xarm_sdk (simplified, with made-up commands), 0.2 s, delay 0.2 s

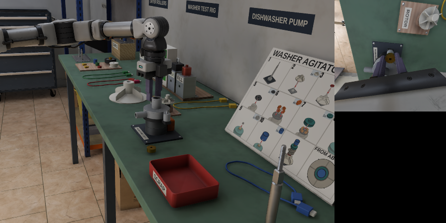R 855 -41 108, -1 1 -100, 84 54 0, 26. Camera 719 -1073 448, 16 92 -35, 99 -16 4
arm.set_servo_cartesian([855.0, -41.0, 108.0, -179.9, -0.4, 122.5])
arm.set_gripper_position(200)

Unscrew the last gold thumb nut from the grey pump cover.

arm.set_servo_cartesian([854.2, -42.7, 108.0, -180.4, -0.3, 126.0])
arm.set_gripper_position(293)
